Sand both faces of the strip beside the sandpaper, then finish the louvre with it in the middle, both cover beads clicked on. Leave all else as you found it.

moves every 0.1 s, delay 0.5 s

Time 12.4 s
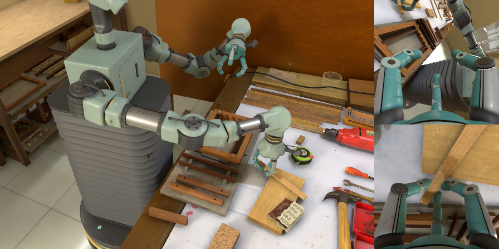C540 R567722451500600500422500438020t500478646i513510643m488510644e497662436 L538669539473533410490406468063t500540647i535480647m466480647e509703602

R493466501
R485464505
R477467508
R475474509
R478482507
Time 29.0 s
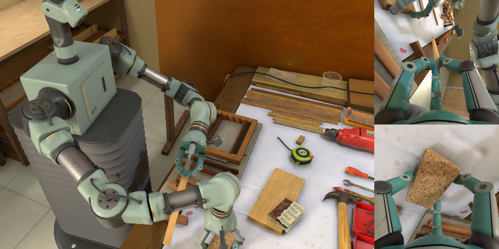C540 R518723381500600499413501550076t500446646i535521646m463523646e447667373 L493696423474533409505407465003t500513647i506495645m495495645e491701540

Rt500507500i492495499m507495499
Rt500514499i484490496m514490496
Rt500520498i479487493m520487493
Rt500520497i485488494
Rt500524497i490487496m511486495
Rt500522497i496487498m504486497
Ri498486498m501485498
hold
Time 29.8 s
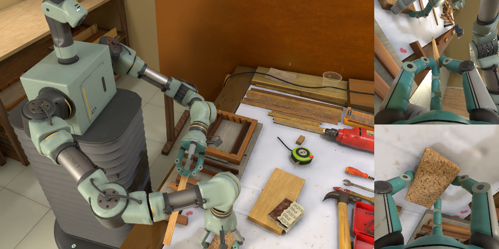C540 R518723381500600499413501550065t500446647i528520646m472520646e448667373 L493696423474533409505407465003t500513647i506495645m495495645e491701540

Ri491489495m509488495
R499496501 L499500501
R499488501 L499504501499501498500
R497477501 L499510501497502496500
R488466501503498499500 L499516501496503494500
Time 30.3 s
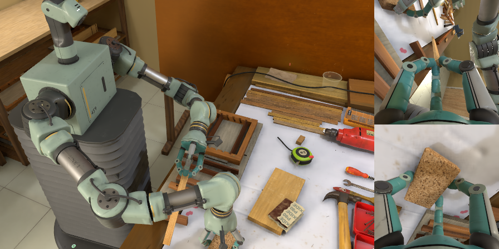C540 R518723381500600499413501550056t500447647i521518644m480518644e447667373 L493696423474533409505407465003t500513647i506495645m495495645e491701540

R475463501506496497500i497488497m503487497 L498520501495503492500
R458471502511493496500i497489497m503488497 L498519501496502493500
R444483502515491494500e445513463 L498515501497502495500
R435491502517489494500e436520464 L499511501498501497500
R433494502517489493500 L499508501
